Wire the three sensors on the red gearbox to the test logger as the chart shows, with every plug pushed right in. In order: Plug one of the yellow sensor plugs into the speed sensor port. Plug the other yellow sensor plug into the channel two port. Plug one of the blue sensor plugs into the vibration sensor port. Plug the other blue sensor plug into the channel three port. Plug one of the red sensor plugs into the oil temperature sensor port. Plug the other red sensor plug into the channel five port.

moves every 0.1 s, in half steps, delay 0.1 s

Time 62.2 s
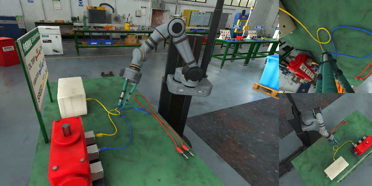C527 R477614439466583455551556565017e547514472

R412496592501540502500
R412496592501540502500
R412496592501540502500
R409500588501538502500
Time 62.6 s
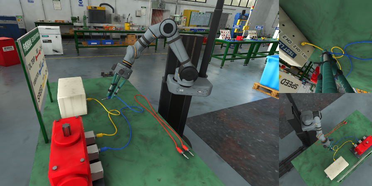C527 R457613459455583468569556547017e537516477

R409504581501534502500
R414516562501522502500
R425528535500510503500
R446530510500504503500
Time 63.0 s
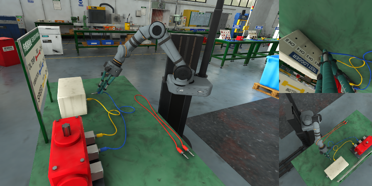C527 R439617473450584477576555535017e523521483

R468526495
R488514492
R498504494
hold
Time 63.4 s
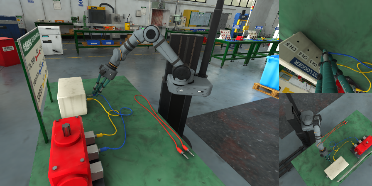C527 R434621472449583477576556534017e519525483

hold
hold
R497498497
R495496497498500501500
R493496498498500504500
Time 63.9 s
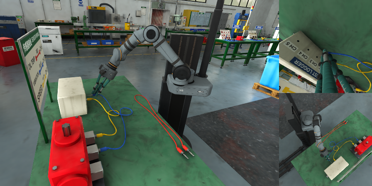C527 R434620472449583477576556534017e519525483

R490496498
R491498495
R489500496
R489500496
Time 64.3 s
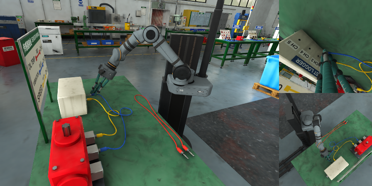C527 R432620471448582476575557534017e518525482

R492500496
R492500496
R491500495
R491500495500500497500
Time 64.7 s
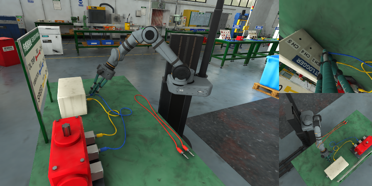C527 R430620470448582476575557534017e517526482

R489500496
R488500494e490508498
R488500494502500499500e493510495
R487500493
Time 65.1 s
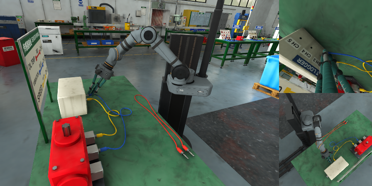C527 R428620469450584477576555534017e515527482

R487500493
R485500494
R481500492
R480500491
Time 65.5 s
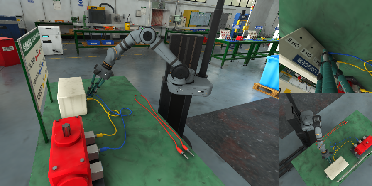C527 R427620469451584477577554534017e513527482

R477500490
R476500489
R476500489
R480500491
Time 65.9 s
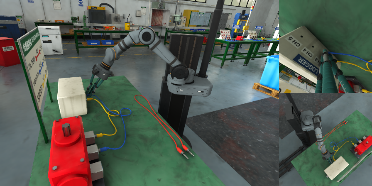C527 R425620468451584478577554534017e512528481

R481500492
R485500494
R491500495
R495500497
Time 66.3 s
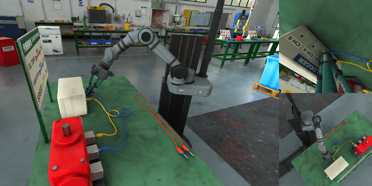C527 R425620468451584477577554534017e512528481

R500500500
R501500502
hold
hold
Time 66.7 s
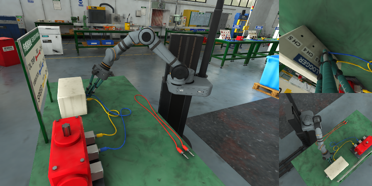C527 R425620468450583477576555534017e512528481

hold
hold
R503498503
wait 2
R503498503500500500510
R503498503500500500509
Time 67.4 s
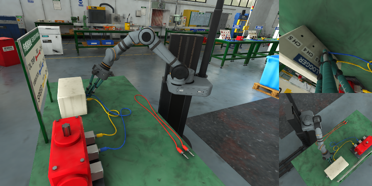C527 R425620468450583477576555534018e513528481

hold
R500500500
R503496500
R510486502
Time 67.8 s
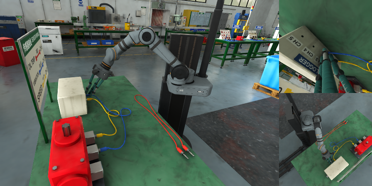C527 R425619468450583477576555534026e513528481

R522472502500496500500
R541460500500492500500
R561458487500484497500
R583464466500470497500
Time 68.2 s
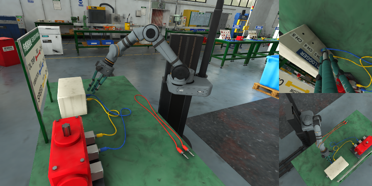C527 R434611467451583474573556539026e521521481

R598476447499462498500
R604488432499458498500
R603498424500456497500
R602502423500456497500
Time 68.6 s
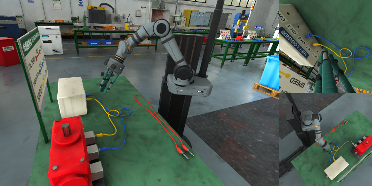C527 R455608454460583460558556559026e534515478

R601504424500458497500
R603504424499458498500
R602504423499456498500
R602502423500456497500
